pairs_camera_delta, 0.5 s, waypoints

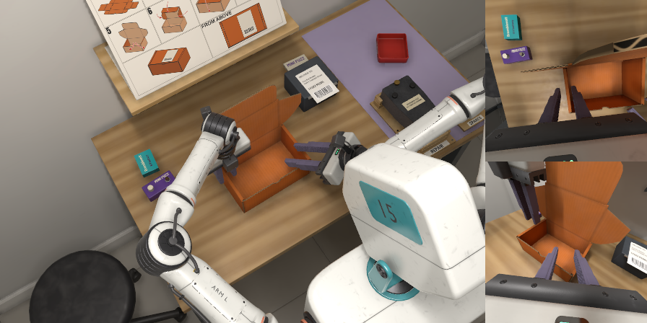R 137 -17 1371, -66 -6 74, 49 -79 37, 40. L -42 34 1367, 3 40 92, 84 -51 19, 28. Base. Camera 1341, -7 -46 -89

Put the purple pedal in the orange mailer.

R: position x=+93 y=-71 z=+35 rotation rx=-3.4 ry=+7.0 rz=+4.5 grip=+60 | L: position x=-46 y=+50 z=-11 rotation rx=-2.5 ry=-7.1 rz=-21.9 grip=+36 | base forward=+0 left=+0 turn_left=+0.0
